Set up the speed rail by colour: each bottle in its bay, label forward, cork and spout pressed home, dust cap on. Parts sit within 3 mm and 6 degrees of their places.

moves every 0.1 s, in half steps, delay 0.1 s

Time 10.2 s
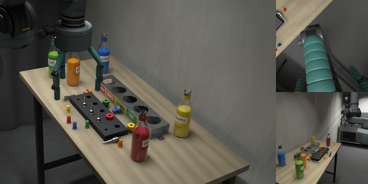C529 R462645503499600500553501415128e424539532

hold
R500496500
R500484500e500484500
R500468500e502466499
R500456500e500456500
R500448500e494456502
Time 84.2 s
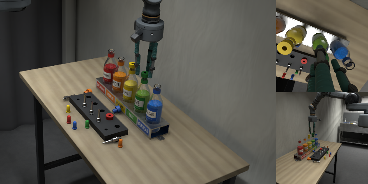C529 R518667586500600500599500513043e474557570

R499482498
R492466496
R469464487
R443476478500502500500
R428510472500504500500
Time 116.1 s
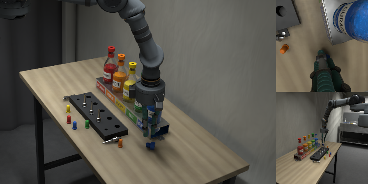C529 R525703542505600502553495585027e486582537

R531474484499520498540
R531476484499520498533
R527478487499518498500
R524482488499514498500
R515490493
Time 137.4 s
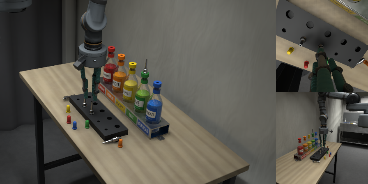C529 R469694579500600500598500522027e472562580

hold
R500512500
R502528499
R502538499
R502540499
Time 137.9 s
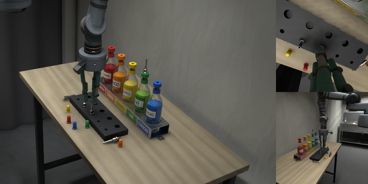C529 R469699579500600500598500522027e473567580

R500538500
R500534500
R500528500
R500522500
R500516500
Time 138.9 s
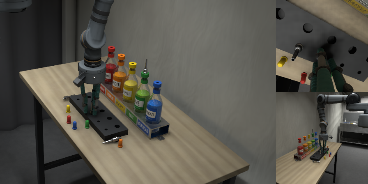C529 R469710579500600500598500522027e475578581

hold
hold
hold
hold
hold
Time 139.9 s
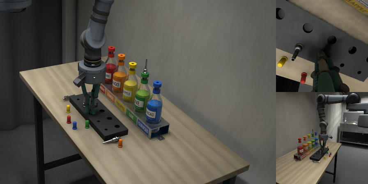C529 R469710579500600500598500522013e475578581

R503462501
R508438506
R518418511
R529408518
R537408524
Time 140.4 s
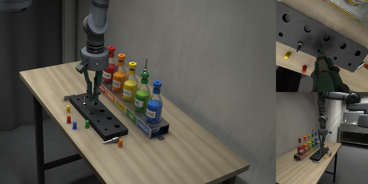C529 R473692582500600500598500522013e471559580

R543410531
R549414535
R555418535
R560422538
R563428541
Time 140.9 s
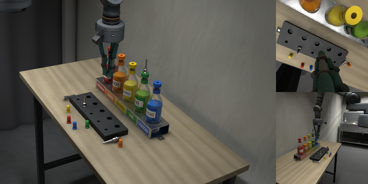C529 R487668591500600500598500522013e463543577

R569434546
R571448547
R571464547
R555490535
R534510521
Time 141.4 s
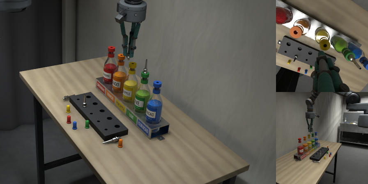C529 R504656602499600500598501522013e465547579

R516512510
hold
hold
hold
R500504500
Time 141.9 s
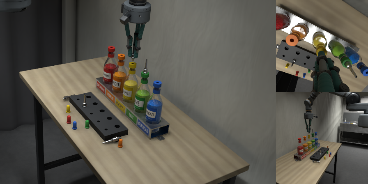C529 R506658604500600500598500522013e466549580

R499508498497500499500
R501512497
R500512500
R500512500
R500512500
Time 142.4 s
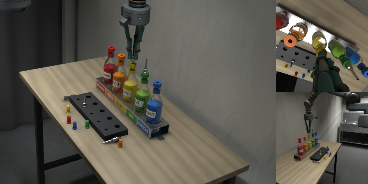C529 R506661603501600499598500522013e466550580

R500510500
R500510500
R500510500
R500508500
R500504500
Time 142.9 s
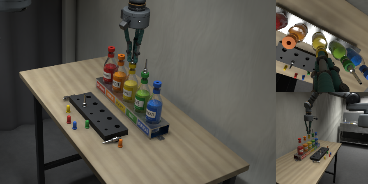C529 R506663603501600499598500522013e467552581

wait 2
R500506500
R500512500
R500518500
R500524500
R500526500
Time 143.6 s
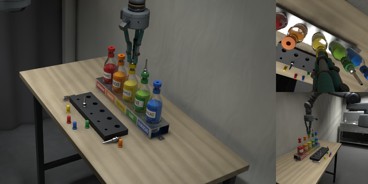C529 R506664603501600499598499522013e467553581

hold
hold
hold
R500512500
R500502500499500503514
hold
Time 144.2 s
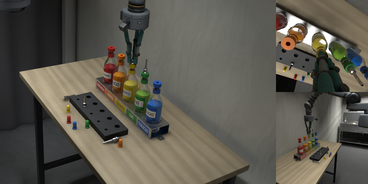C529 R506664603501600499598499521013e467553581

R500500500
hold
R500494500
R502482499
R500466500
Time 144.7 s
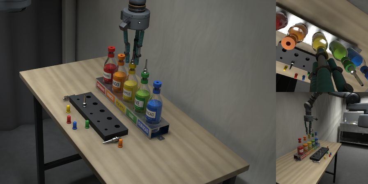C529 R506664603500600499598500521027e467552581

R496442499
R487422498
R468420491
R447436485
R427474481
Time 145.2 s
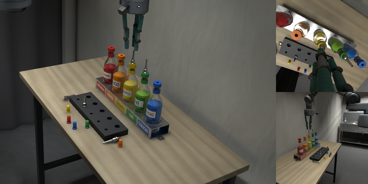C529 R501646602501600499598499521027e458537577

R414516481
R412544481
R419556481501500502500
R425564481
R431570482
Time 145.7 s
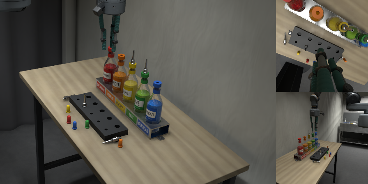C529 R479653597501600500598499521027e451531578

R436576484
R446578488
R464564490
R477550494
R484542497
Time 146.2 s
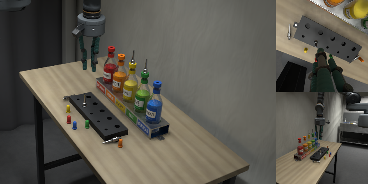C529 R465673593500600500598500522027e457542586

R486544494
R486558494
R486574496
R491570499
R496550499
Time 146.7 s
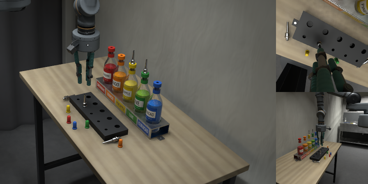C529 R461689592500600499598500522027e463558593

R497526499
R500508500
hold
hold
R502514499
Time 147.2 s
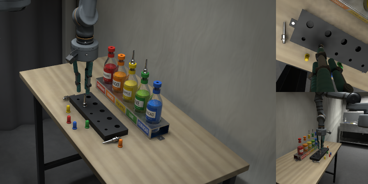C529 R461694592500600500598500522027e464562593

R504528501
R504538501
R500540500
R500538500
R500534500
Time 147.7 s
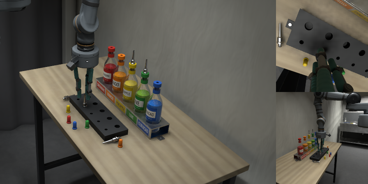C529 R461703592500600499598500522027e466571595

R500528500
R500522500
R500518500
R499512498
R500506500
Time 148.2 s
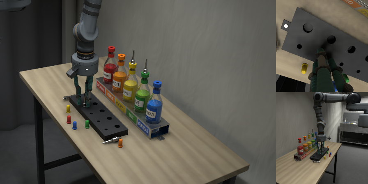C529 R461710592500600500598500522027e466578595

hold
hold
R500500500500500500479
hold
hold
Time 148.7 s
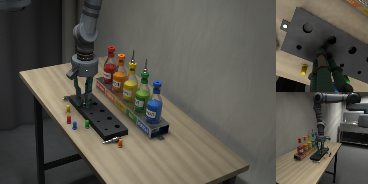C529 R461710592500600500598500522024e466578595

hold
hold
hold
hold
hold
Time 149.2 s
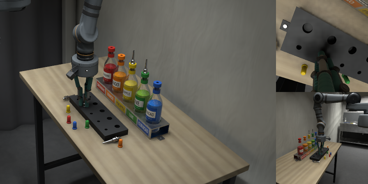C529 R461710592500600500598500522013e466578595

hold
hold
R501482502
R503460503
R507436508
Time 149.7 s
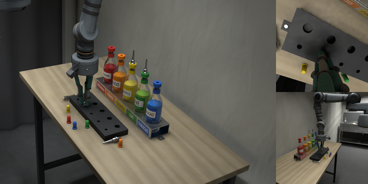C529 R462706592500600500598500522013e466573595

R513416515
R521406521
R525404526
R528404531501500502500
R532406536
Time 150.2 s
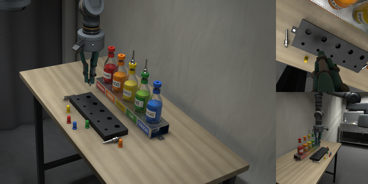C529 R467681598500600500598500522013e459549590

R538408541
R543416543
R556430552
R568446558
R577466560
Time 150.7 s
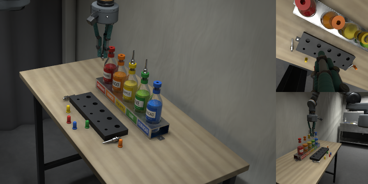C529 R481660611499600500598501521013e454540588

R575484554
R561494542
R542498527
R523500512
R508500504
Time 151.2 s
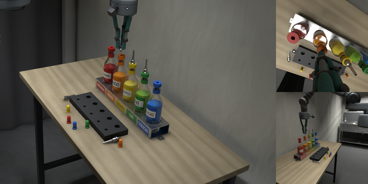C529 R495657621499600500598501521013e458548591

hold
hold
R500506500
R500512500497500499500
R501514502
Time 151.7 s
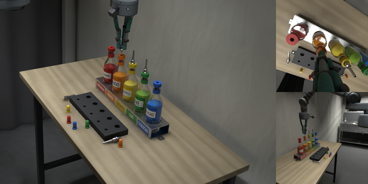C529 R495659621500600499598500521013e459549592

R501514502
R500512500
R500512500
R500512500
R500510500
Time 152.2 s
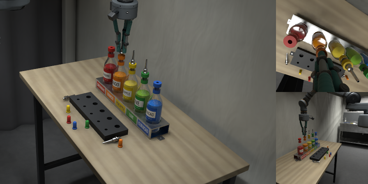C529 R495662621500600499598500521013e459551593

R500510500
R500508500
R500504500
hold
hold
R500506500
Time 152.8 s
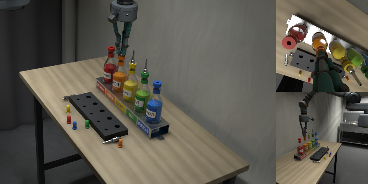C529 R495664621500600499598500521013e460552593

R500512500
R500520500
R500524500
R500524500
hold
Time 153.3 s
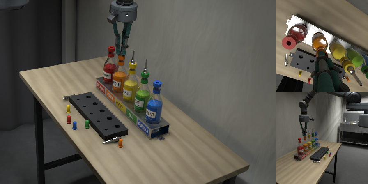C529 R495664621501600500598499521013e460553593

hold
hold
R500512500
R500502500499500503514
R500500500
hold
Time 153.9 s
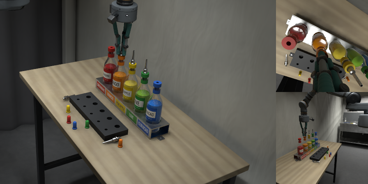C529 R495664621500600499598500521016e460553593

hold
R500496500
R502484499
R500466500
R496440499
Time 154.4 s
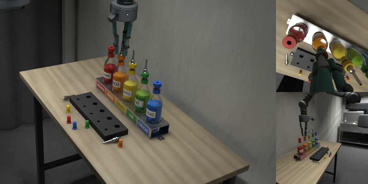C529 R495662621500600499598500521027e459550592

R485426498
R460434498500500500500
R434458497500498500540
R420502498
R415540497
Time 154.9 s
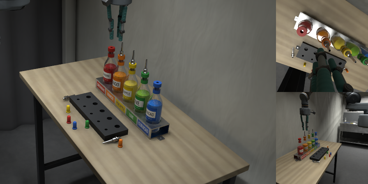C529 R484647620501600500597499522032e449536590

R421560495
R427566495501498502500
R429570495
R431574494
R436576497
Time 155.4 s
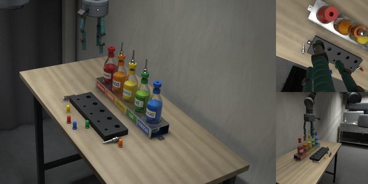C529 R463665619500600500597500523067e445540599

R441578498500498500500
R444580496
R444580496501498502500
R448580495
R457574497500498500500
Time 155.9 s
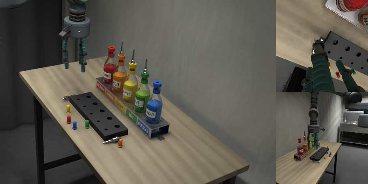C529 R447687618500600500597500524067e443557613

R472558496
R485540498
R494520500
hold
hold
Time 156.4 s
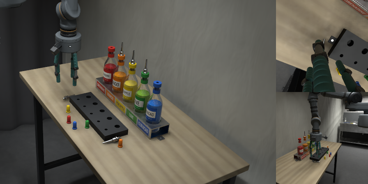C529 R441699617500600499597500525067e442566617

hold
R500500500500500500460
hold
hold
hold
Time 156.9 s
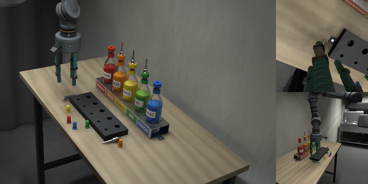C529 R441699617500600500597500525052e442566617

hold
hold
hold
hold
R502502499
R504518499
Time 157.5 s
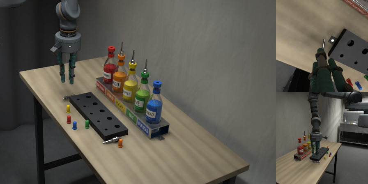C529 R441699617500600500597500525027e442566617

R504534499500502500500
R504544501
R503546501
R500542500
R498538501
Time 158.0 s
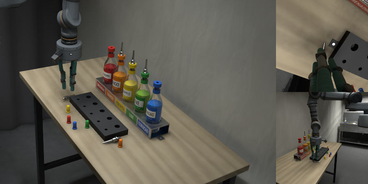C529 R442709617500600499597500524027e444578619

R500532500
R500526500
R500520500502500499500
R500514500
R500508500
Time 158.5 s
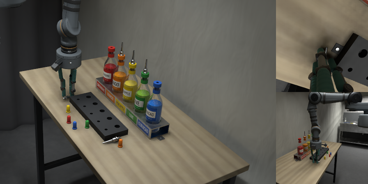C529 R442717617500600500597500524027e444584619

R500504500500500500494
R502502499
R503502497
hold
hold
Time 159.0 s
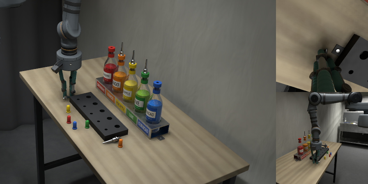C529 R443718617500600500597500524021e445585618

R500500500500500500486
hold
hold
hold
hold
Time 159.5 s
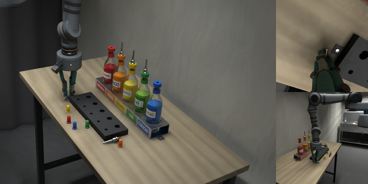C529 R443718617500600500597500524016e445585618

hold
hold
hold
R500484500
R500466500
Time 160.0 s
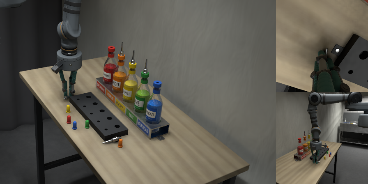C529 R443718617500600500597500524015e445584618

R500442500
R500422500
R500412500
R503414501500500500500
R513424508505500496500
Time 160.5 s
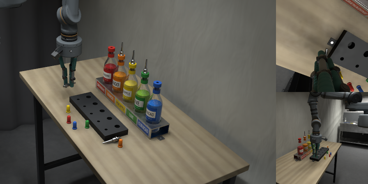C529 R443698617500600501597499524015e443563616

R529436520513500494500
R549438537524498488500
R568434550532498482500
R581420559540500479500
R585406566545498477500
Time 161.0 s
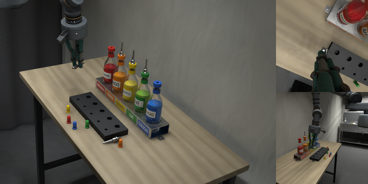C529 R455679626511597521596484523015e445547604

R582404560547498475500
R578406555547498475500
R572412549549496474500
R567420542549496474500
R558434532547496475500
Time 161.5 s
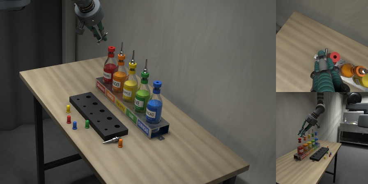C529 R476653642530573561588454511015e451541591

R551446522546496473500
R542462512545494471500e570580491
R530478503544494472500
R515496495544492472500
R503510484542490472500
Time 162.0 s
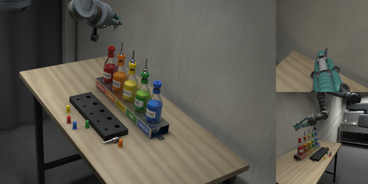C529 R488642646540533585574433491015e468563587

R490528474539488471500
R478542469535486472500
R472552469528488477500
R473550473521490481500
R480536483513494488500
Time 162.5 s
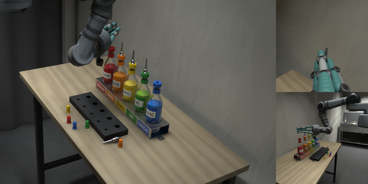C529 R484651640533493594558423474015e475603575

R487522492505498494500
R494510495
hold
hold
hold
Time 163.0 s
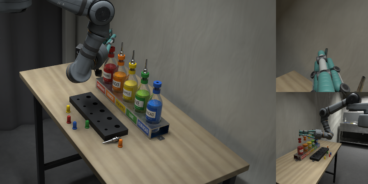C529 R482655638531488594555421472015e474608574

R501510504
R504518505502500499500
R503516503
R502514499
R499512498
